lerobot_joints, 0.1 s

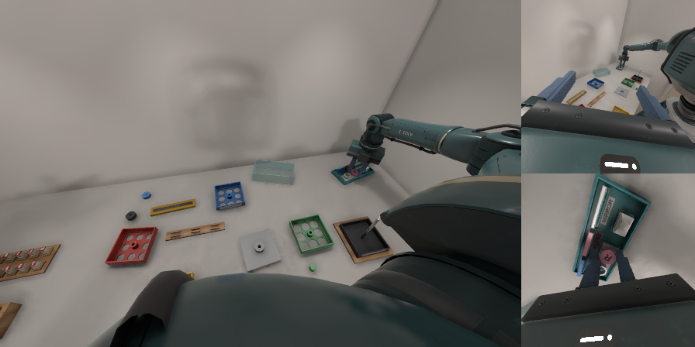R joints 59 76 -76 65 -89 72 44, 412 -598 33, 0 1 -100, -82 -57 -1, 29. L joints -9 42 47 115 -46 90 -53, 318 331 331, 32 -95 -7, -95 -32 -7, 110. Torso joints 383. Base. Head -25 45. Camera 103 -34 534, 64 -30 -71, -42 -91 0
{"right_j1.pos": 59.2, "right_j2.pos": 75.5, "right_j3.pos": -76.5, "right_j4.pos": 65.1, "right_j5.pos": -89.4, "right_j6.pos": 71.9, "right_j7.pos": 43.8, "right_grip.pos": 26, "left_j1.pos": -9.3, "left_j2.pos": 42.4, "left_j3.pos": 47.2, "left_j4.pos": 115.1, "left_j5.pos": -46.2, "left_j6.pos": 90.4, "left_j7.pos": -53.0, "left_grip.pos": 100, "t1.pos": 383.5, "forward.pos": 0.0, "left.pos": 0.0, "turn_left.pos": 0.0, "pan.pos": -25.0, "tilt.pos": 44.9}

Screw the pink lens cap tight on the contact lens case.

{"right_j1.pos": 58.3, "right_j2.pos": 75.3, "right_j3.pos": -75.8, "right_j4.pos": 64.8, "right_j5.pos": -89.6, "right_j6.pos": 71.4, "right_j7.pos": 72.1, "right_grip.pos": 19, "left_j1.pos": -9.2, "left_j2.pos": 42.4, "left_j3.pos": 47.1, "left_j4.pos": 115.2, "left_j5.pos": -46.3, "left_j6.pos": 90.3, "left_j7.pos": -52.9, "left_grip.pos": 100, "t1.pos": 383.4, "forward.pos": 0.0, "left.pos": 0.0, "turn_left.pos": 0.0, "pan.pos": -25.0, "tilt.pos": 44.9}
